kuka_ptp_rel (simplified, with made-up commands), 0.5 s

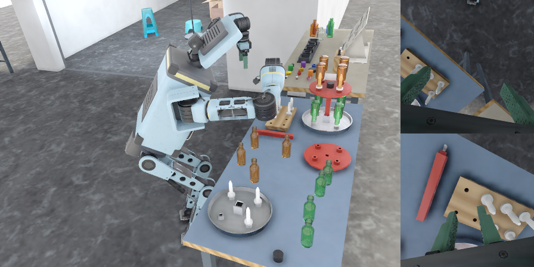R joints 127 25 -79 97 94 -102 66, 508 -85 141, 0 0 -100, -12 99 0, 32. L joints 156 37 -86 109 -57 102 -103, 408 142 292, 0 0 -100, 0 100 0, 110. Torso joints 309. Base. Camera 69 -1599 995, 3 84 -54, 99 -10 -11

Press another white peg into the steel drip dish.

R: PTP_REL {A1 0.22, A2 -8.02, A3 -2.21, A4 -9.02, A5 -1.56, A6 1.99, A7 -6.56}
L: PTP_REL {A1 0.17, A2 -0.04, A3 0.09, A4 -0.14, A5 0.12, A6 0.15, A7 -0.01}
SET_torso({t1 -1.4})
